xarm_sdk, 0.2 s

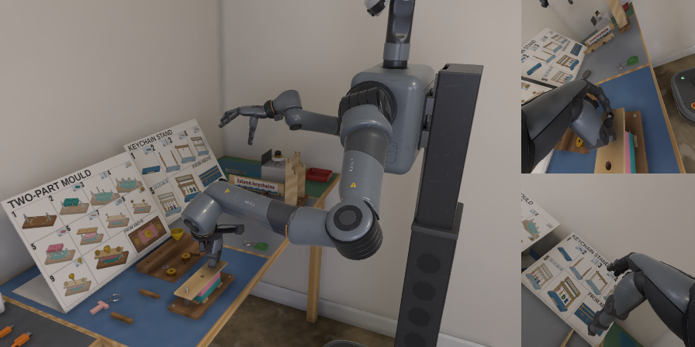R 589 -101 273, 49 13 -86, 83 22 50, 96, tips 17 -13 122, 29 106 123, 6 107 125, -18 107 121. L 393 355 55, 0 0 -100, -49 87 0, 3, tips 17 -31 107, 25 -58 109, 6 -44 65, -13 -41 58. Camera -160 1156 682, 43 -83 -36, -89 -46 1
right.set_servo_cartesian([589.1, -100.6, 272.8, 149.8, 0.0, 105.0])
right.set_gripper_position(850)
right.move_thumb(16.9, -12.7, 121.9)
right.move_index(29.1, 106.0, 123.5)
right.move_middle(5.6, 107.0, 124.6)
right.move_ring(-18.0, 106.8, 121.1)
left.set_servo_cartesian([392.9, 354.5, 54.7, -179.9, 0.2, -150.8])
left.set_gripper_position(28)
left.move_thumb(17.2, -31.2, 107.5)
left.move_index(24.9, -58.1, 109.0)
left.move_middle(5.6, -43.8, 65.1)
left.move_ring(-13.4, -41.3, 58.4)

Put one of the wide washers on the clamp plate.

right.set_servo_cartesian([589.2, -100.7, 272.8, 149.8, 0.0, 105.0])
right.move_thumb(16.8, -12.7, 121.9)
right.move_index(29.1, 105.9, 123.5)
left.set_servo_cartesian([392.8, 354.6, 54.8, -179.8, 0.1, -150.9])
left.set_gripper_position(4)
left.move_thumb(18.2, -33.3, 106.5)
left.move_index(24.9, -56.1, 108.0)
left.move_middle(5.6, -43.8, 65.0)
left.move_ring(-13.2, -41.3, 58.3)
